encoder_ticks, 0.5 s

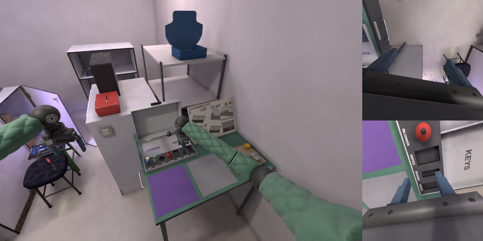R joints 40 25 -47 88 44 -99 118, 816 -135 107, 0 1 -100, 97 23 1, 56. L joints 45 62 -45 110 72 -99 38, 704 437 308, 0 0 -100, 0 100 0, 110. Torso joints 930. Base. Head -10 37. Camera 151 -11 853, 78 -14 -61, -17 -98 0
2504,2330,1513,3044,2552,920,3388,56,2555,2758,1539,3297,2873,920,2479,110,930,0,0,2048,1934,2469

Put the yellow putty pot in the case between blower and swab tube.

2478,2431,1555,3061,2596,945,3314,56,2554,2759,1539,3295,2873,922,2477,110,930,0,0,2048,1935,2468
